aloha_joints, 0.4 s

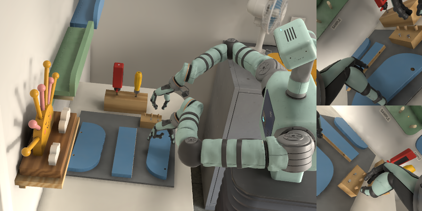R joints 44 76 -47 124 68 -80 88, 467 -282 97, 0 0 -100, 100 -4 0, 16, tips 13 25 105, 20 53 105, 5 54 105. L joints 82 15 -80 95 73 -106 131, 447 -93 69, 0 1 -100, -100 3 0, 60, tips 13 11 103, 13 -88 104, 5 -37 63. Torso joints 283. Base. Camera 482 1256 1174, 0 -82 -57, -99 -7 11
[1.436, 0.264, -1.402, 1.653, 1.279, -1.858, 2.278, 0.75, 0.013, 0.011, 0.103, 0.013, -0.088, 0.104, 0.005, -0.037, 0.063, 0.760, 1.325, -0.813, 2.158, 1.179, -1.402, 1.534, 0.20, 0.013, 0.025, 0.105, 0.020, 0.053, 0.105, 0.005, 0.054, 0.105, 0.283, 0.000, 0.000, 0.000]

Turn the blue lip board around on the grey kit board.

[1.426, 0.262, -1.408, 1.650, 1.262, -1.847, 2.277, 0.75, 0.013, 0.010, 0.103, 0.013, -0.089, 0.104, 0.005, -0.037, 0.063, 0.750, 1.317, -0.817, 2.154, 1.161, -1.396, 1.537, 0.20, 0.013, 0.025, 0.105, 0.020, 0.053, 0.105, 0.005, 0.054, 0.106, 0.283, 0.000, 0.000, 0.000]
